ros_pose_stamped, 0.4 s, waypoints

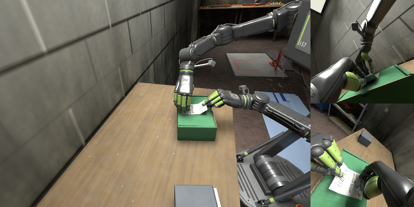R 566 19 899, 0 1 -100, 28 96 0, 22, tips 15 28 124, 21 66 125, 4 66 125, -12 66 122, -27 68 109. L 487 22 903, 84 -9 -53, -54 -9 -84, 0, tips 15 -40 124, 17 -51 125, 6 -45 63, -10 -43 56, -22 -42 51. Base. Camera 691 654 1356, 2 -83 -56, -100 2 -6
right_pose: {position: {x: 0.5663, y: 0.0188, z: 0.8987}, orientation: {x: -0.142, y: -0.990, z: -0.003, w: 0.003}}
right_gripper: {position: 0.0222}
right_thumb: {thumb_x: 0.0152, thumb_y: 0.0283, thumb_z: 0.1242}
right_index: {index_x: 0.0208, index_y: 0.0655, index_z: 0.1252}
right_middle: {middle_x: 0.0043, middle_y: 0.0655, middle_z: 0.1251}
right_ring: {ring_x: -0.0123, ring_y: 0.0663, ring_z: 0.1219}
right_little: {little_x: -0.0274, little_y: 0.0683, little_z: 0.1090}
left_pose: {position: {x: 0.4865, y: 0.0224, z: 0.9027}, orientation: {x: -0.630, y: 0.607, z: -0.383, w: 0.296}}
left_gripper: {position: 0.0000}
left_thumb: {thumb_x: 0.0147, thumb_y: -0.0404, thumb_z: 0.1236}
left_index: {index_x: 0.0167, index_y: -0.0506, index_z: 0.1254}
left_middle: {middle_x: 0.0062, middle_y: -0.0449, middle_z: 0.0630}
left_ring: {ring_x: -0.0101, ring_y: -0.0431, ring_z: 0.0557}
left_little: {little_x: -0.0221, little_y: -0.0421, little_z: 0.0510}
base: {forward: 0.0000, left: 0.0000, turn_left: 0.000}

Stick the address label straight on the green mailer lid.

right_pose: {position: {x: 0.5656, y: 0.0185, z: 0.8834}, orientation: {x: -0.140, y: -0.990, z: -0.004, w: 0.001}}
right_gripper: {position: 0.0224}
right_thumb: {thumb_x: 0.0153, thumb_y: 0.0280, thumb_z: 0.1242}
right_index: {index_x: 0.0207, index_y: 0.0653, index_z: 0.1257}
right_middle: {middle_x: 0.0044, middle_y: 0.0657, middle_z: 0.1252}
right_ring: {ring_x: -0.0123, ring_y: 0.0662, ring_z: 0.1219}
right_little: {little_x: -0.0271, little_y: 0.0680, little_z: 0.1090}
left_pose: {position: {x: 0.4856, y: 0.0218, z: 0.9028}, orientation: {x: -0.630, y: 0.607, z: -0.383, w: 0.296}}
left_thumb: {thumb_x: 0.0172, thumb_y: -0.0504, thumb_z: 0.1200}
left_index: {index_x: 0.0187, index_y: -0.0379, index_z: 0.1204}
left_middle: {middle_x: 0.0063, middle_y: -0.0449, middle_z: 0.0629}
left_ring: {ring_x: -0.0102, ring_y: -0.0434, ring_z: 0.0555}
left_little: {little_x: -0.0217, little_y: -0.0421, little_z: 0.0512}
base: {forward: 0.0001, left: 0.0001, turn_left: 0.000}
